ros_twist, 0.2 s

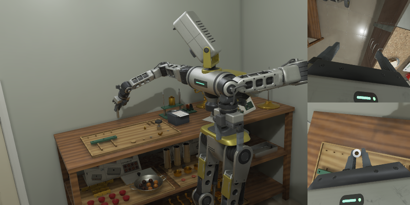R 369 -667 167, 23 -54 -81, -92 -39 0, 18. L 286 442 299, 0 0 -100, 0 100 0, 110. Base. Camera 936 1276 774, -38 -88 -28, -90 42 -9

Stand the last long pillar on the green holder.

right_twist: {linear: {x: -0.221, y: -0.025, z: 0.074}, angular: {x: 0.03, y: 0.01, z: -0.74}}
right_gripper: {position: 0.009}
left_twist: {linear: {x: 0.000, y: 0.000, z: 0.000}, angular: {x: 0.00, y: 0.00, z: 0.00}}
left_gripper: {position: 0.110}
cmd_vel: {linear: {x: 0.000, y: 0.000}, angular: {z: 0.00}}
